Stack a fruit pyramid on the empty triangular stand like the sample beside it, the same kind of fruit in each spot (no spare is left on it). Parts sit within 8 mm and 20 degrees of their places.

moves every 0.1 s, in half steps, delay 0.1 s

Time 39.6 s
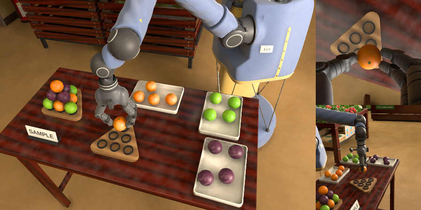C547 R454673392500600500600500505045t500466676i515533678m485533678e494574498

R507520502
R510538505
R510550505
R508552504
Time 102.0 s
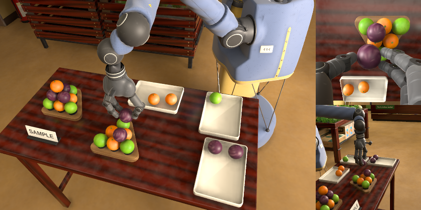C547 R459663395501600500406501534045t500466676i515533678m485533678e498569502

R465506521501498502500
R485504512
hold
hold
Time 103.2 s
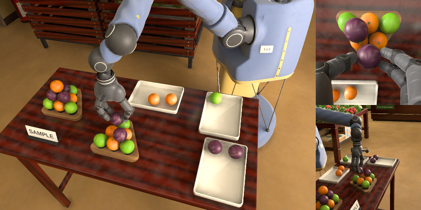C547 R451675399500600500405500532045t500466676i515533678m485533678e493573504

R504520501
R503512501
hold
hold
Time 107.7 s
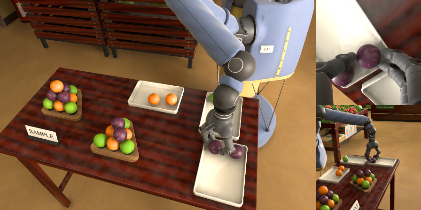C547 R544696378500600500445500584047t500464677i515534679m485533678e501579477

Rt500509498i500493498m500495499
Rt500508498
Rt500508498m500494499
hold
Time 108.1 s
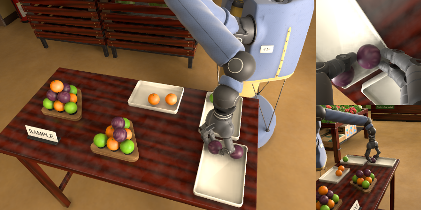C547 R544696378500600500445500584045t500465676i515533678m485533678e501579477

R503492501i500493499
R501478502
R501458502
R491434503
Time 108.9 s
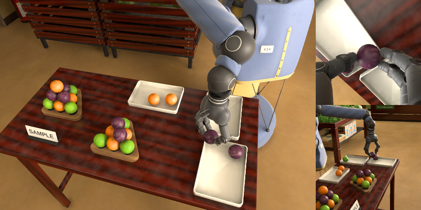C547 R537677379500600500445500584044t500466676i515533678m485532678e503572484

R394464512501504502500e480504526
R388478513501504502500
R386482513501504502500
R388482513501504502500
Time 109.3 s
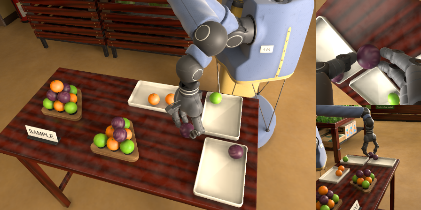C547 R514670381501600500447501585044t500466676i515533678m485532678e500572492

R388480513501506502500
R386482513501506504500
R386482515501506504500
R388480513e506498494
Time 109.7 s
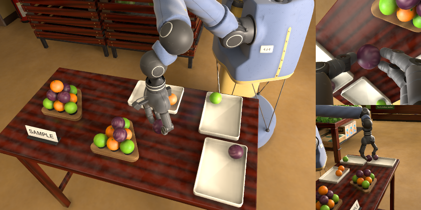C547 R489667383501600500451500587044t500466676i515533678m485532678e498572495

R388480513499504503500e515492488
R388480513499506503500e515496482
R386480515e510506473
R386482515501504504500e504514464
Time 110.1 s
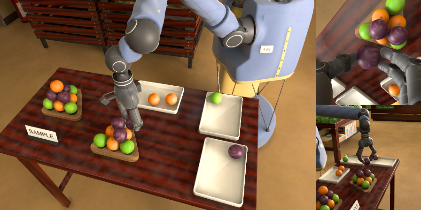C547 R465663386501600500454501589044t500466676i515533678m485532678e500571495

R390486514
R406492510501502502500
R427502509499502503500
R454506508
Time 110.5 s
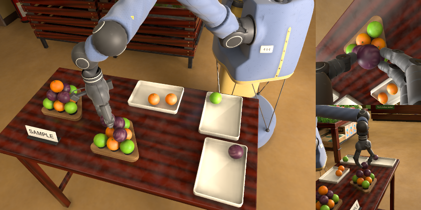C547 R443661388501600500456501590044t500466676i515533678m485532678e501573488

R480504505
hold
hold
hold
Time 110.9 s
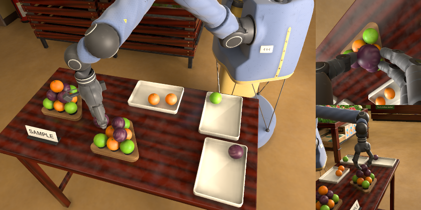C547 R439663388500600500456500590044t500466676i515533678m485532678e500575487

hold
hold
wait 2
R504518501
R506540500
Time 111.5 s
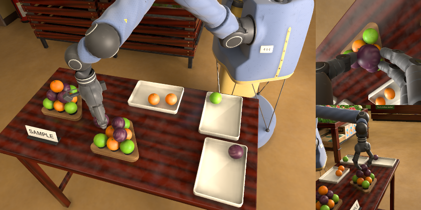C547 R439663388500600500456500590044t500466676i515533678m485532678e500574487

R504552501
R505550502
R505542502
R505534502
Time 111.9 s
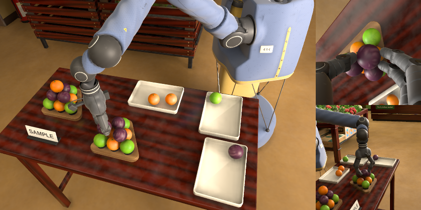C547 R440674388500600500456500590044t500466676i515533678m485532678e495578489

R505524502
R505514502
R503504503
hold
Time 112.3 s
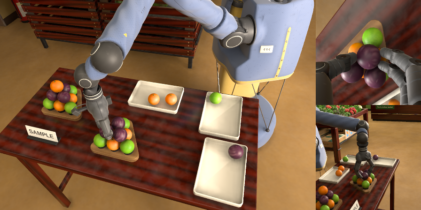C547 R440680388500600500456500590044t500466676i515533678m485532678e491581490

hold
R501498502t500506499i500495499m500496499
Rt500502500i500498500m500499500
Rt500499500i500501500m500501500
R503492503t500498500i500502500m500502500
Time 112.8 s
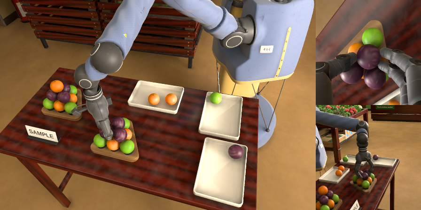C547 R440680388500600500456500590045t500465676i515533678m485532678e491581490

R504472505t500497500i500504500m500504500
R510452511t500496500i500504500m500505500
R526440531t500491500i500511500m500511500e511478519
R543442555t500492500m500509500e506472551
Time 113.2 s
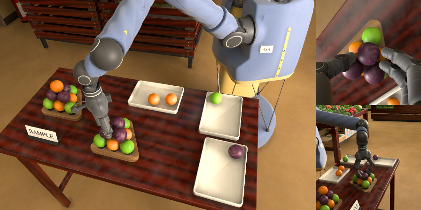C547 R441676389500600500456500590051t500462677i515536679m485536678e493579491

R557466575t500494500i500507500e506464576
R565494587e496470591
R568514590
R566520589501498497500t500499500
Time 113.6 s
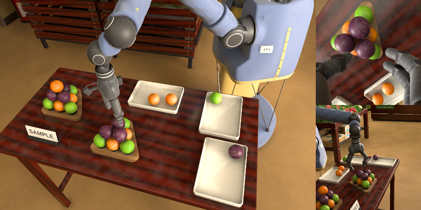C547 R452669403499600499456500590068t500454677i515545679m485544678e494571509

R568522588
R570520590502498499500
R570520590502498499500
R568520588502496499500
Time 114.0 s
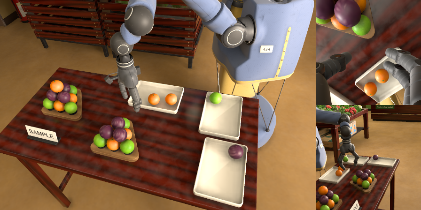C547 R466674422499600499455501589068t500454677i515545679m485544678e489571532

R565524587
R563524581
R551526565
R535526545
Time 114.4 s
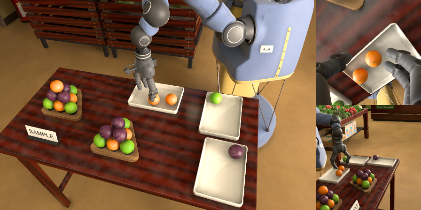C547 R479679440499600499453500588068t500454676i515545679m485544678e486574550

R518516521501498497500
R507504508
hold
hold
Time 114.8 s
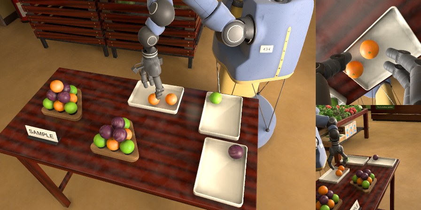C547 R484683446500600499453500588069t500454676i515545679m485544678e485577556

R501518502t500504500i500495499m500496500
R499538503t500505500m500495500
R499548503t500505500i500495500
R501544502t500505500i500495500m500495500
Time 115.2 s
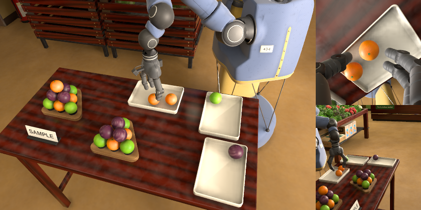C547 R484688446500600500453500588063t500456677i515542678m485542678e483579555

R503536501t500505500i500495500m500495500
R503526501t500505500i500495500m500495500
R503512501t500505500i500495500m500495500
Rt500505500i500495500m500495500
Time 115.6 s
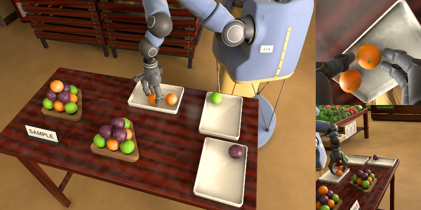C547 R484696446500600500453500588052t500462677i515537678m485537678e479583553

Rt500499500i500501500m500499500
Rt500503499i500498499m500498499
Rt500506498i500496499m500496499
Rt500509498i500494499m500495499
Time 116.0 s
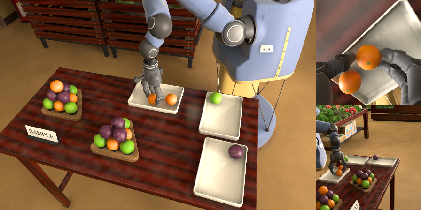C547 R484697446500600500453500588049t500463677i515535678m485535678e479583553

Rm500495499
Ri500494499m500494499
hold
Rt500507499i500493499
Rm500494499
hold
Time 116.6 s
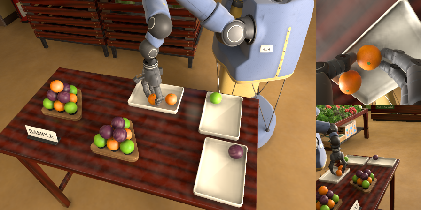C547 R484697446500600500453500588047t500465676i515534678m485534678e479583553

hold
R501494504
R501488502
R500470500
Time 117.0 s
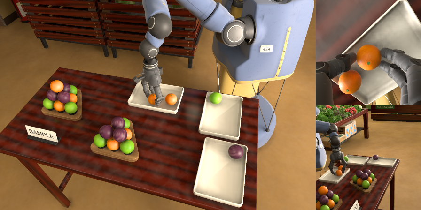C547 R484696446500600500453500588046t500465677i515534678m485533678e479583553

R499448496
R490426484
R480414467
R466416446
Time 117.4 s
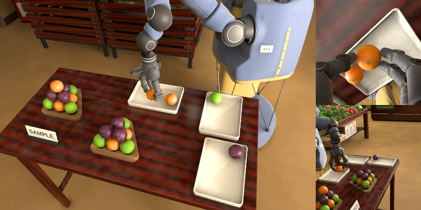C547 R482685443500600500453500588046t500465677i515534678m485533678e483578553

R456428431
R448444419
R446454415
R444458414
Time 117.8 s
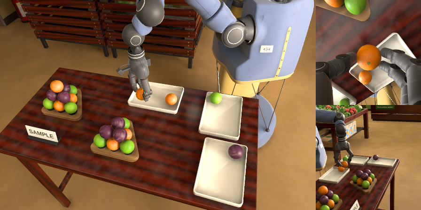C547 R472671427501600500453500588046t500465677i515534678m485533678e489571540

R444456414
R444456414
R446458415
R446460415
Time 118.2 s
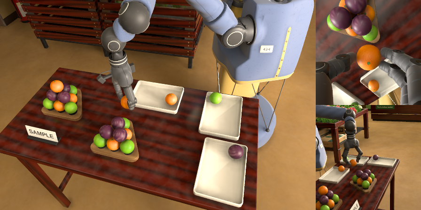C547 R460663408501600500453500588046t500465677i515534678m485533678e496567518

R446466421
R456478435
R469492454
R483496476
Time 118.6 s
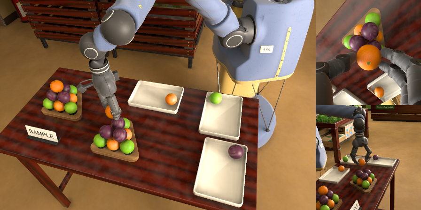C547 R450658392501600500453500588046t500465677i515534678m485533678e504567495

hold
hold
hold
R503520503
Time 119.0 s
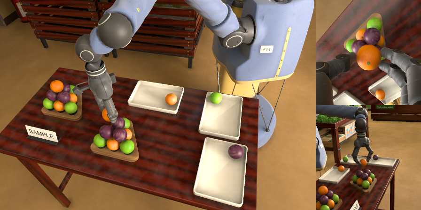C547 R448657390500600500453500588046t500465677i515534678m485533678e505568491

R503542503
R501548504
R503538503
R503526503
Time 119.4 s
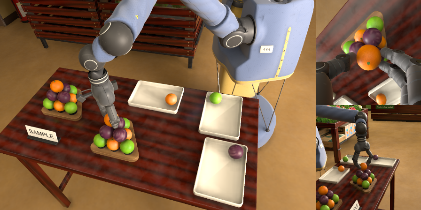C547 R448666390500600500453500588046t500465677i515534678m485533678e500571493

R503518503
R503508501
hold
hold
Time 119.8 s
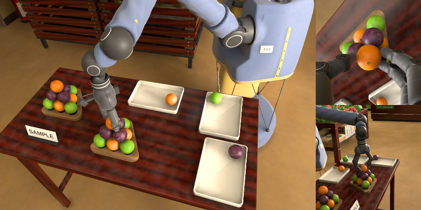C547 R448670390500600500453500588046t500465677i515534678m485533678e498573494

R501496504
hold
hold
R501498502t500504499i500497499m500497499
Rt500501500i500499500m500499500
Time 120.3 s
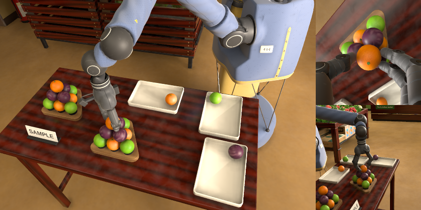C547 R448670390500600500453500588046t500465677i515534678m485533678e497573494

Rt500498500i500502500m500502500
R503492503t500497500i500503500m500503500
R503474503t500496500i500504500m500504500
R505450502t500492500i500508500m500508500
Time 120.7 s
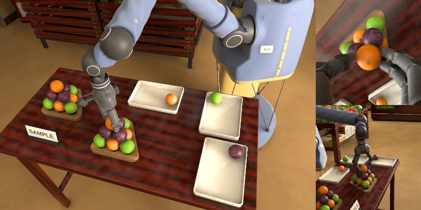C547 R448670390500600500453500588051t500462677i515536678m485536678e498573494

R514424497t500485500i500515500m500515500
R527410492t500483500i500517500m500518500e549476465
R547414483t500488500e553476464
R566430476i500507500e552478467
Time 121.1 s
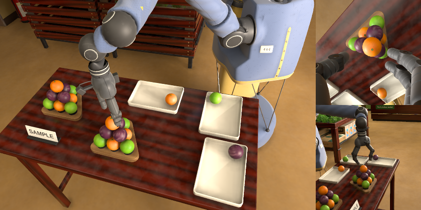C547 R452654389500600499453501588082t500447677i515551678m485551678e506567492

R572452474e539486471
R568470476e519498476
R551484482e503506480
R535490490e498506484
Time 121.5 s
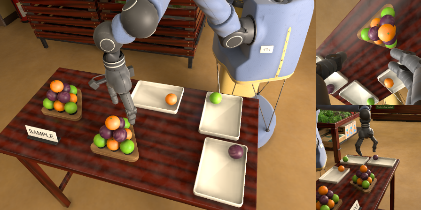C547 R466645383500600500453500588089t500444677i515555678m485555678e514563488

R520494497e497506486
hold
hold
hold
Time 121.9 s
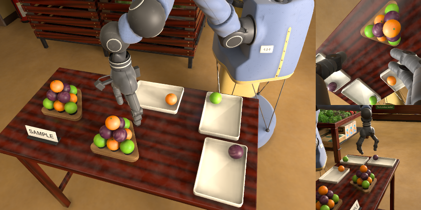C547 R469645382500600500453500588089t500444677i515555678m485555678e514563488

hold
hold
hold
hold
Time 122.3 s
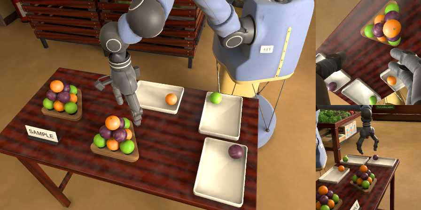C547 R469645382500600500453500588089t500444677i515555678m485555678e514563488

hold
hold
hold
hold
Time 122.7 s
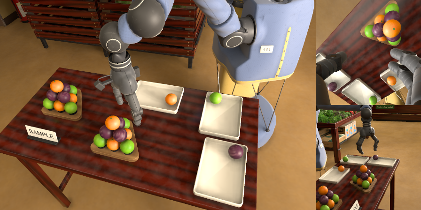C547 R469645382500600500453500588089t500444677i515555678m485555678e514563488

done
